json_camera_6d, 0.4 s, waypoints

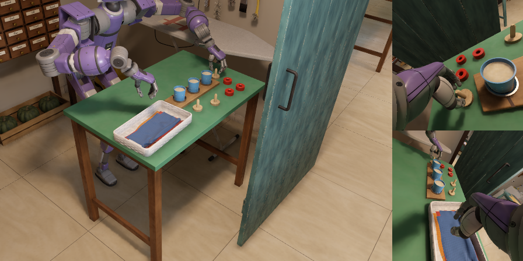R -222 -161 1661, -5 79 61, 96 -13 26, 21, tips 15 29 124, 21 64 125, 4 65 125, -13 65 122. L 111 -335 2081, -6 79 61, -92 -28 28, 31, tips 15 -24 124, 24 -70 125, 6 -70 125, -10 -40 66. Base. Camera 1853, 5 -79 -61
{"right": {"position": [-0.222, -0.161, 1.661], "rotation": [-0.286, -0.595, 0.751, 0.957, -0.135, 0.258], "gripper": 0.021, "thumb": [0.015, 0.029, 0.124], "index": [0.021, 0.064, 0.125], "middle": [0.004, 0.065, 0.125], "ring": [-0.013, 0.065, 0.122]}, "left": {"position": [0.111, -0.335, 2.081], "rotation": [-0.392, 0.546, -0.741, -0.918, -0.282, 0.278], "gripper": 0.031, "thumb": [0.015, -0.024, 0.124], "index": [0.024, -0.070, 0.125], "middle": [0.006, -0.070, 0.125], "ring": [-0.010, -0.040, 0.066]}, "base": [0.000, 0.000, 0.000]}

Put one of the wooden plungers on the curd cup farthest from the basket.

{"right": {"position": [-0.222, -0.161, 1.661], "rotation": [-0.286, -0.595, 0.751, 0.957, -0.135, 0.258], "gripper": 0.021, "thumb": [0.015, 0.028, 0.124], "index": [0.021, 0.065, 0.125], "middle": [0.004, 0.065, 0.125], "ring": [-0.013, 0.065, 0.122]}, "left": {"position": [0.111, -0.335, 2.081], "rotation": [-0.392, 0.546, -0.740, -0.918, -0.282, 0.278], "gripper": 0.017, "thumb": [0.015, -0.033, 0.125], "index": [0.024, -0.062, 0.125], "middle": [0.006, -0.062, 0.125], "ring": [-0.010, -0.040, 0.067]}, "base": [0.000, 0.000, 0.000]}
